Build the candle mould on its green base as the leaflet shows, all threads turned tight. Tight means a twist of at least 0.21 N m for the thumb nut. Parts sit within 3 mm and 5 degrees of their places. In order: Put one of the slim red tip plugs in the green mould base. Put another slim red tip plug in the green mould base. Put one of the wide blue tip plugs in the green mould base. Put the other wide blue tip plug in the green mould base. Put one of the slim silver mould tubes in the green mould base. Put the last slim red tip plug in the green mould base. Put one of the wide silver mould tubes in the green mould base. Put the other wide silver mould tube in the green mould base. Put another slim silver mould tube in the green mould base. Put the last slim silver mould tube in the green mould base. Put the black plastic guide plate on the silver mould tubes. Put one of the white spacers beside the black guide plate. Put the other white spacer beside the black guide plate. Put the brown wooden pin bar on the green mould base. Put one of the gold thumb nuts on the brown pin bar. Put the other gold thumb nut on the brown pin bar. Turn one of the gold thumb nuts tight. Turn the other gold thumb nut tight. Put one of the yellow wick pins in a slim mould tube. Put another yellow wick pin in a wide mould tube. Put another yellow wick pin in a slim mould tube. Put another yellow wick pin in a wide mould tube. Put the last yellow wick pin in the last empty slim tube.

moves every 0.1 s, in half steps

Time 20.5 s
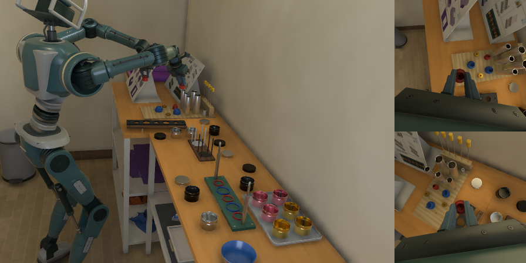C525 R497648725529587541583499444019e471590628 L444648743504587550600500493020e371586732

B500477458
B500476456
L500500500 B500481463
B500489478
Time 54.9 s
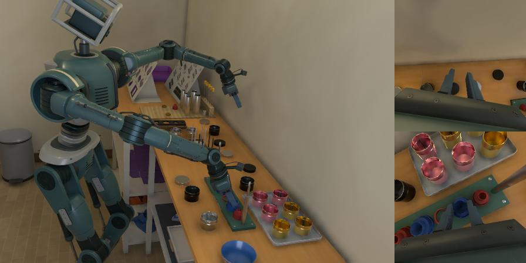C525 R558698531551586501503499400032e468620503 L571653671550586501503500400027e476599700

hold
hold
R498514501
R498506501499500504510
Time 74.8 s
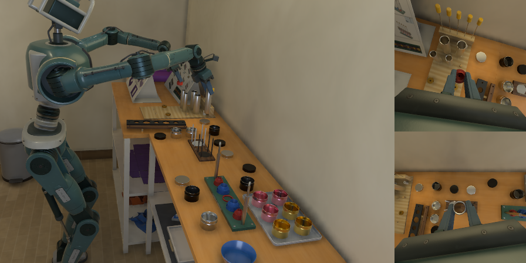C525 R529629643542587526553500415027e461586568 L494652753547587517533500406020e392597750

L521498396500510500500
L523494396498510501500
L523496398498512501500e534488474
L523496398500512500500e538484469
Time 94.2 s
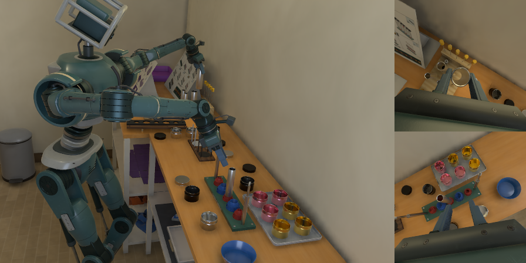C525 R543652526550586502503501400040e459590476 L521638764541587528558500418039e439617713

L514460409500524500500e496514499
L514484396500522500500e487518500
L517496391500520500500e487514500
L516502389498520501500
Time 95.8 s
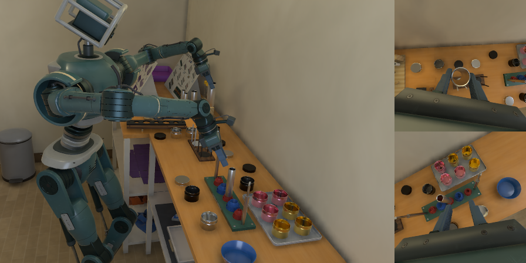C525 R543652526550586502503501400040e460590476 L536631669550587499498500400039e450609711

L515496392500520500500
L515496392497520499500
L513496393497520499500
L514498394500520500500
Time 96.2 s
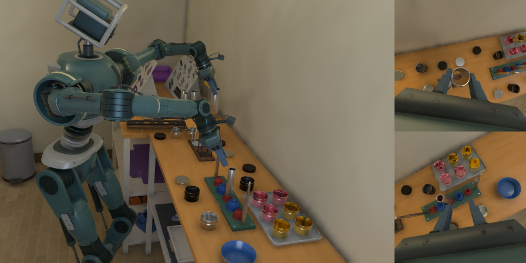C525 R543652526550586502503501400040e460590476 L539631645549587491483500401039e463600705

L514498394500520500500e561458455
L515496392500520500500e559456449
L514494394499520498500e558464445
L513496393499520498500e556468441
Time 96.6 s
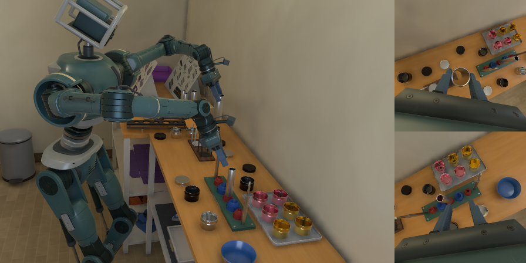C525 R543652526550586502503501400040e459590476 L542630621547587484468500405039e477591693

L513498393500520500500e556470433
L514498394500520500500e551474431
L514496394499520498500e548480427
L514496394497520499500e545484424
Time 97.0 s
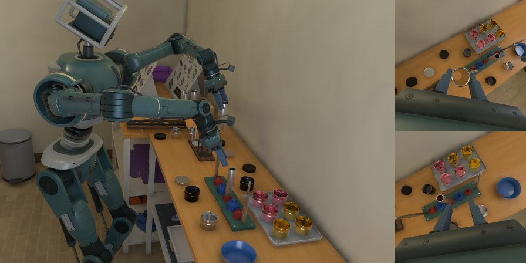C525 R543652526550586502503501400040e459590476 L546630597544587477454500411039e489585678

L513498393498520501500e541488419
L513496393500520500500e537490414
L514496394499520498500
L513496393499520498500
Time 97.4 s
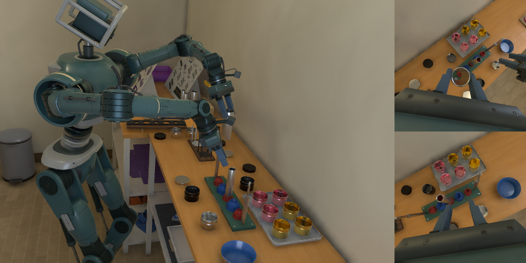C525 R543652525550586502503501400040e459590476 L549629573540587470440500420039e498583659

L512498403500518500500
L511498418500516500500
L507498445499510498500
Le500496481
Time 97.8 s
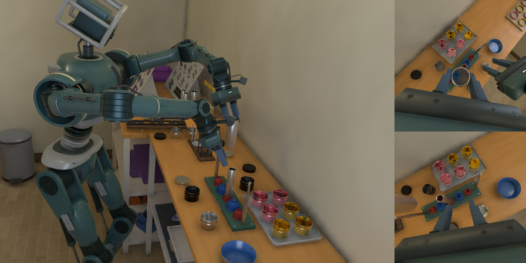C525 R543652525550586502503501400040e459590476 L551629555536587466432500427039e502585643

L499498498
hold
hold
hold
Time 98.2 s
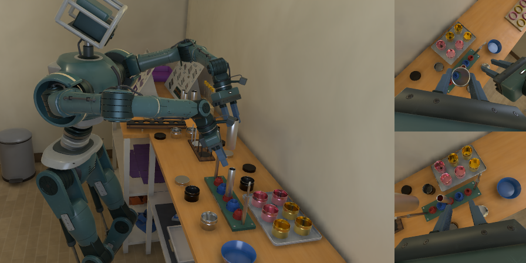C525 R543652526550586502503501400040e459590476 L551629554537586466432500427039e502584642

L501528502
L499562503
L498588501
L498600501e511538501
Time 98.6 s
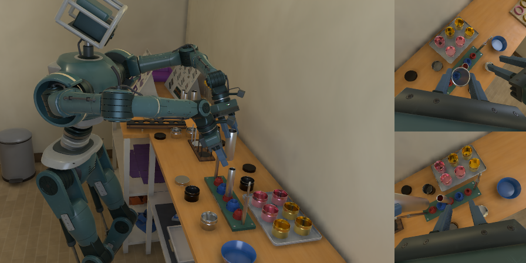C525 R543652526550586502503501400040e459590476 L551644555537587466432500427039e503590643

L497608503e510540499
L497604503501502502500e509544497
L496592501e508542493
L498570501e505534496
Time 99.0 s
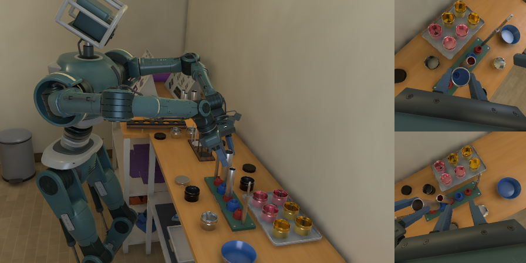C525 R543652526550586502503501400040e459590476 L550666555536587466431500427039e505599642

L498540501e503516495
Le500504500
hold
hold
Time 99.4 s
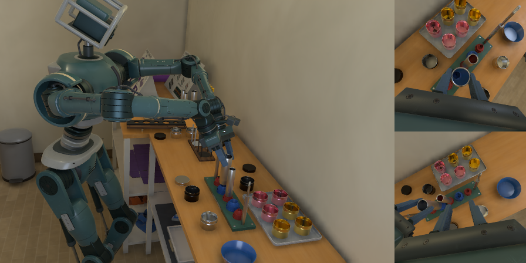C525 R543652526550586502503501400040e459590476 L550669555536587466431500427039e506601642

L503510501498500501500
L503524501
L503528501498500501500
L500524500
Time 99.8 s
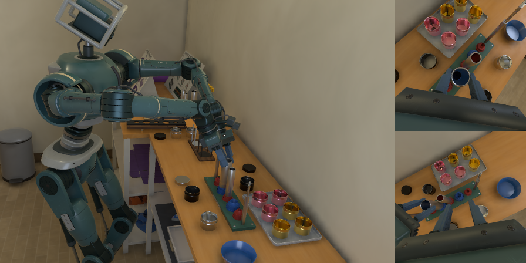C525 R543652526550586502503501400040e459590476 L551674555536587465431499427039e506604642

L498514501
hold
hold
L500500500500500500510
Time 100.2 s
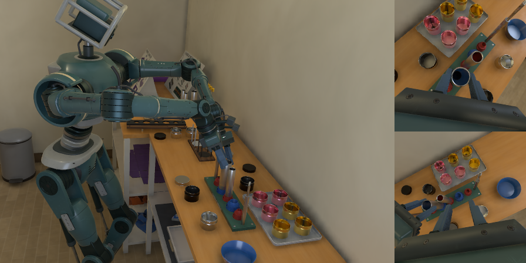C525 R543652526550586502503501400040e459590476 L551675555536586465431499427039e506605642

L500500500500500500509
hold
hold
R499500496500500500512 L500496500
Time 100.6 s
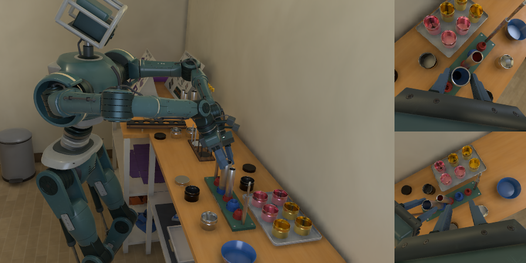C525 R543652525550586502503501400040e459590476 L551675555536586465431499427048e506605642

R494500468500506500500 L500470500
R489500436500512500500 L501440504500498500500
R485498410500518500500 L503428522501490502500e494456519
R482500394500522500500 L504432545502482506492
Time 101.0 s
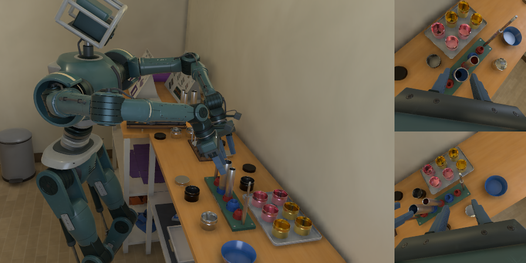C525 R540652510550586497492501400052e454590470 L551662559537587467435498424047e505599644

R481500391500522500500 L507458578503476508500
R482500388498522501500 L508484602503474508500
R483500390498522501500 L510494613503474508500e479492576
R483500390500522500500 L510496613503474508500e474490574
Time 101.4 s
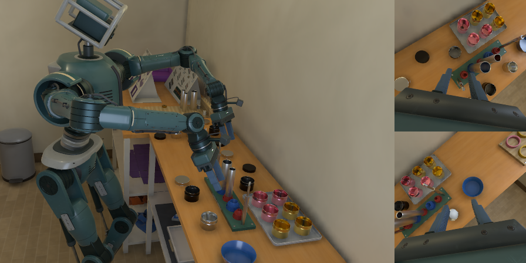C525 R537652485549586488476500403052e444592462 L553658581537589475451496413040e501595659

R480500389500522500500 L509496611503476508500e472492568
R480500389498522501500 L509496611503476508500
R481500391498522501500e469504483 L509494611504474507500
R480500387500522500500e474504485 L510494615504474507500
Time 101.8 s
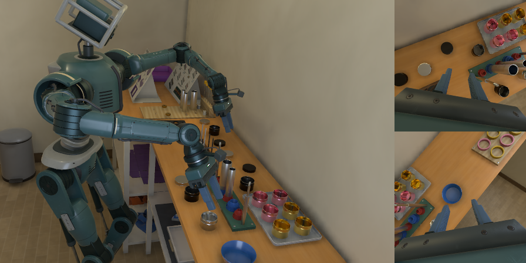C525 R533652460546586480460500409052e435594456 L555657606536592484469496405040e494594675

R480500389500522500500 L509494611503474508500
R480500389500524500500 L508496613503474508500
R481500391498522501500 L509494611504474507500
R480500389498522501500 L509494611504474507500e465504541
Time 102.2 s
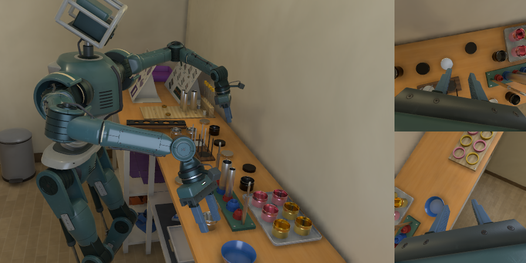C525 R528652435542587472445500417052e431596454 L556655631533594493489497401040e486596687

R481500391500522500500 L508494609503474508500e469502533
R481500391500522500500 L508496613503474508500e470506531
R482500407498520501500 L508496613503474508500e471508528
R487498428498516501500 L508494609504476507500e476506523
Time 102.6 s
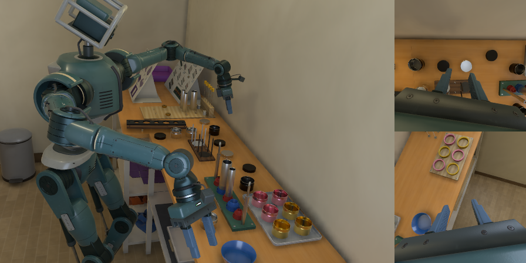C525 R525652413537587466432500427052e432599454 L558654656528596501509498400040e479597694

R493498460 L508494594504478505500
R498500488 L505496574501482504500
L503498541
L501500515503498501500
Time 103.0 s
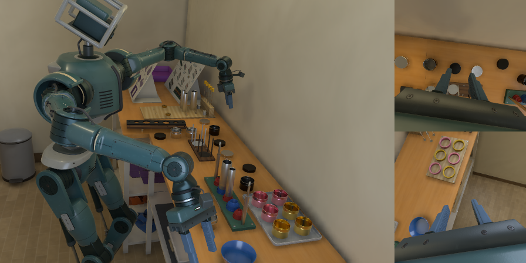C525 R524652410536587465431500428052e434599455 L559654670525597504519499402040e476599697

hold
hold
R500500500 B499500501
B496503510
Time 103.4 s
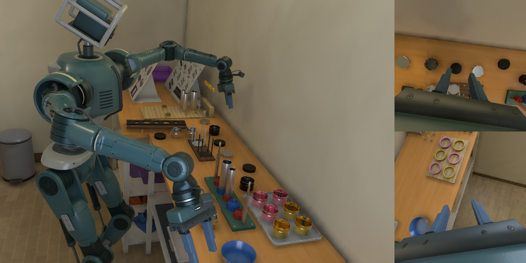C525 R525653411536587466431500428052e434599455 L558654670525597505519500402040e476599697

B490507527
B483510544
B479513555
B477514559
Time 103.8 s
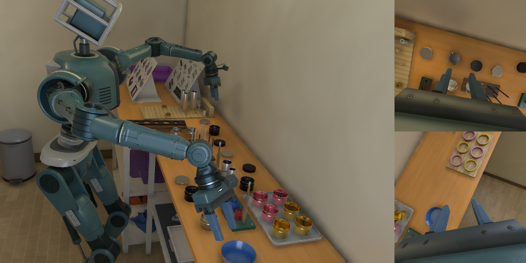C525 R541652436541587471442500418052e444599465 L538654698524597509533500406040e456599710

B478513555
B482510546
B488507531
B495503513
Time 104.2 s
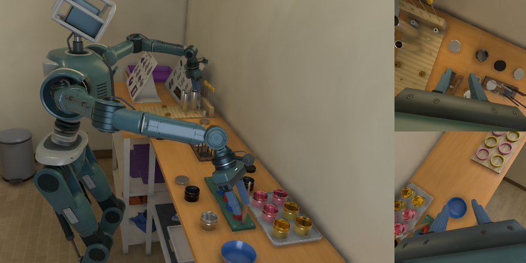C525 R552652460544587476452500412052e453599478 L516654719523597511544500410040e430599723

B497504511
L503500497 B494508525
B488514543
B484519555
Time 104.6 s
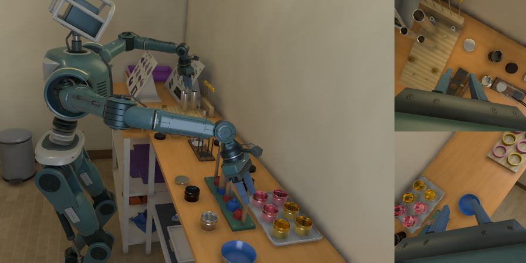C525 R560653479546587481461500408052e459599486 L501654734522597514553500415040e418598728

B482521560
B483519556
B486516546
B491511531
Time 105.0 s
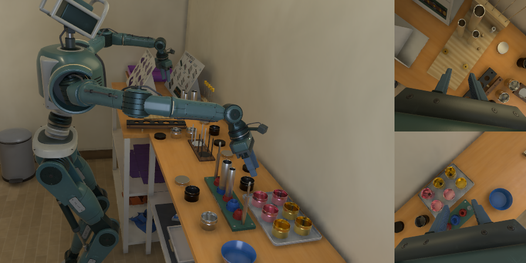C525 R569652516549587488476500403052e468599508 L469654758520597517565500424040e387599739

B496505514
B498504511
B496510525
B493517543
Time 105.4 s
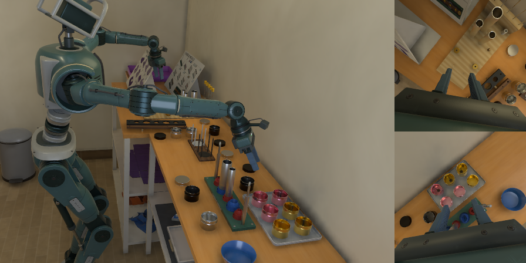C525 R572653530549587491482500402052e471599516 L458653765518597519570501429040e376598742

B491523555
B490525559
B490524555
B492519546
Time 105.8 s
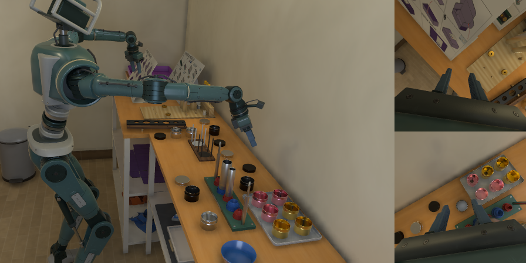C525 R574652575550587500500500400052e478599542 L420654786515597521581500442040e345599748

B495512530
B498506514
B500505512
B501511525
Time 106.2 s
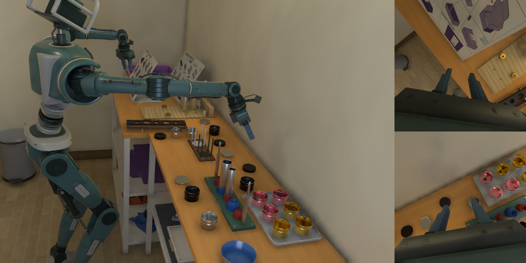C525 R574653589550587503506500400052e479599552 L408653791513597522585500447040e333599749

B500519543
B500525556
B500527560
B500526557
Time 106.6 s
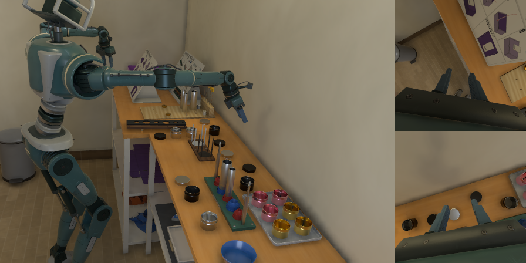C525 R569652634549587511523500403052e483599579 L372654806510597524593500462040e307599751

B499521546
B500513531
B500506514
B502504511
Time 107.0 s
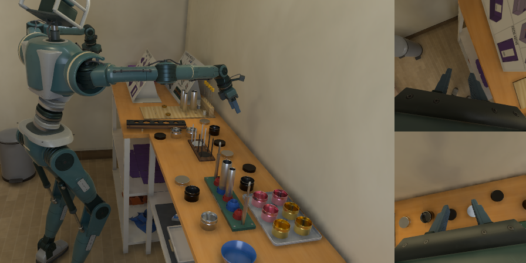C525 R564652655548587515530500405052e482599597 L353654810508597524595500470040e290599750

B505510525
B508518544
B510524556
B511525560
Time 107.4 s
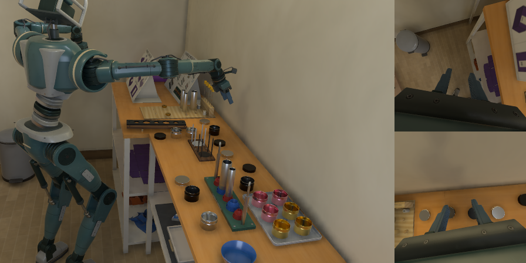C525 R555652693545587522544500410052e482599619 L324654816504597525599500484040e274599748

B510523556
B508519545
B505512529
B503505513
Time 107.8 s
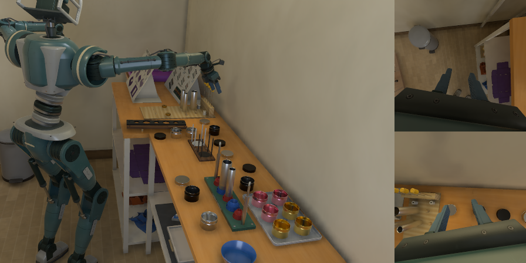C525 R543652724542587526554499416052e479599645 L299654818501597526600500495040e254599744

B504503513
B509507527
B515513544
B519517556
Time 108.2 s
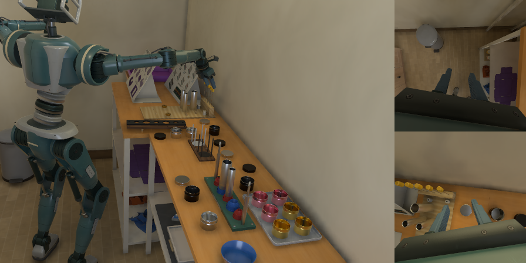C525 R533652748539587531562500422052e477599661 L281654819498597526600500505040e245598741

B520518560
B519517555
B515513544
B510508529
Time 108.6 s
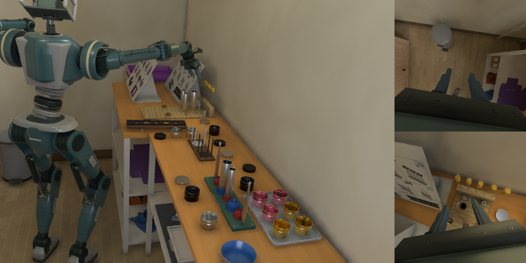C525 R512652787534587536573499432052e470599693 L252654816495597525598500521040e228599733

hold
hold
hold
hold
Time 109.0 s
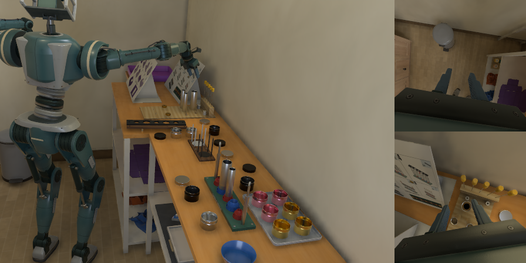C525 R512652787534587537574500433052e469599696 L251653816494597525598500522040e226599732

hold
hold
hold
R505536496
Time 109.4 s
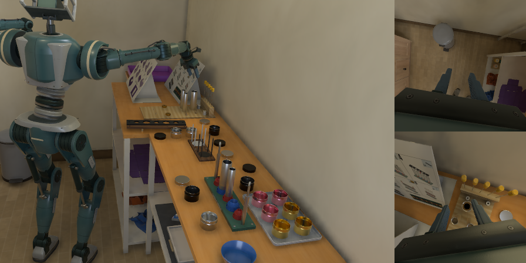C525 R511653788534586537574500433052e469599696 L251654816494597525598500522040e226599732

R508572493
R511588490500502500500
R511578490
R506548492
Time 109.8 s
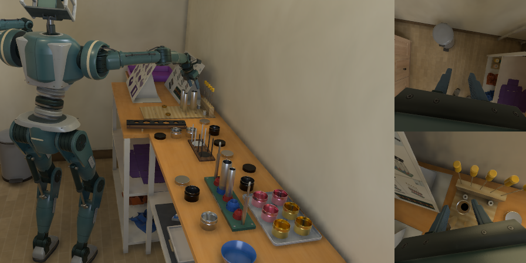C525 R514671786534587537573500432052e470606697 L251654816494597525598500522040e226599732

R501514497
hold
hold
R500518500
R500538500
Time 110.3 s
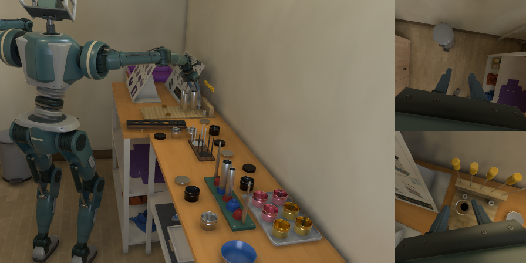C525 R514673786534586537573500432052e470607697 L251654816494597525598500522040e226599732

R502544499498500501500
R500538500
R498524501
hold
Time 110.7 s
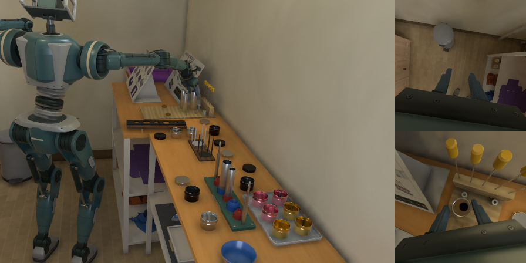C525 R514681786534587536573500432052e469611699 L251654816494597525598500522040e226599732

hold
R502498499500500500460
R502500499500500500460
R500500500500500500460
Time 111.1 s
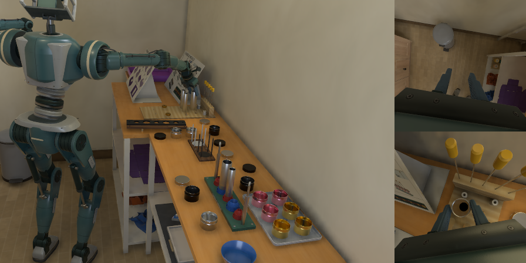C525 R514681786534587536573500432040e469611699 L251654816494597525598500522040e226599732

R500500500500500500460
R500496500 L494500502
R500470500 L466500505
R500440500 L437500508
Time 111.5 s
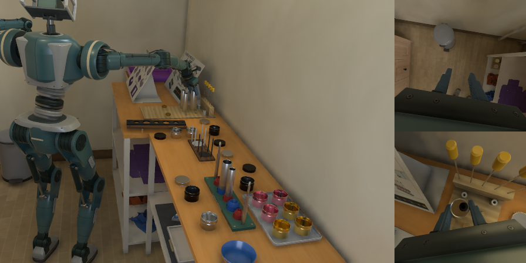C525 R514678786534587536573500432039e469610698 L248654816494597525598500522040e226599732

R498414501 L423498510
R498398501 L428498511
R501394502500498500500e500456487 L458500506
R501392502e497458491 L485500501
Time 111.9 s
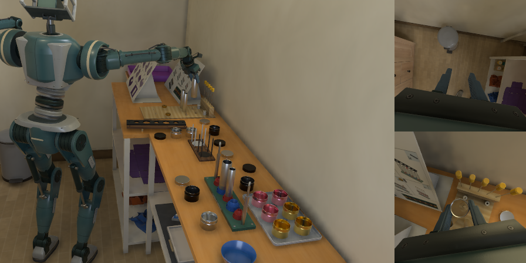C525 R514657786534587537574500433039e470601695 L234654818495597525598500522040e224601730

R494396502500496500500e496462493
R482400502500496500500e495462491
R456410502500496500500e498464486
R430428504500496500500e499468484
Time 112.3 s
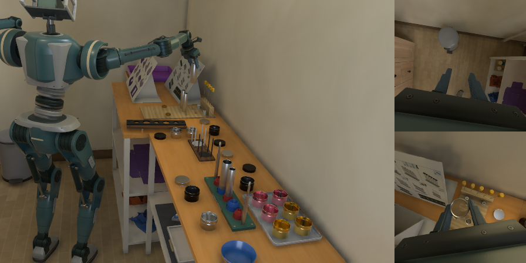C525 R509635786532587538576500435039e469593693 L234653818494597525598500522040e224600730

R411456504500496500500e500474481
R400482503500496500500e501482483
R394496503501496502500e501488489
R391500502501496502500e498488494
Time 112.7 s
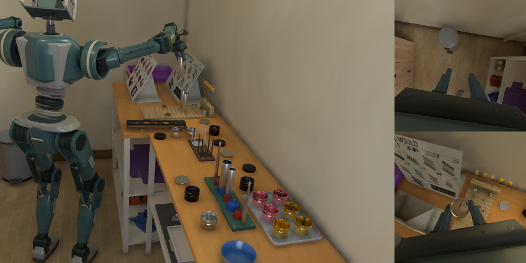C525 R487629786532587539578500437039e469589690 L234653818494597525598500522040e224600730

R392500504501494502500
R392500506
R394498510500496500500
R393500514500496500500
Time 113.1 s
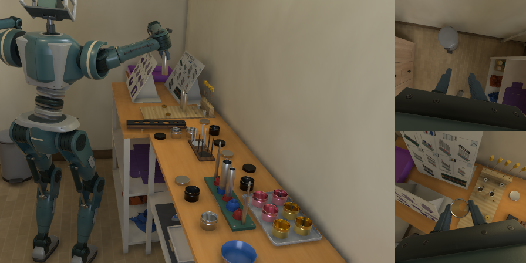C525 R463629787530587540580500440039e467586693 L234653818494597525598500522040e224600730

R394500522500496500500
R397500532500496500500e462476550
R399500539501496502500e454476557
R402498547501494502500
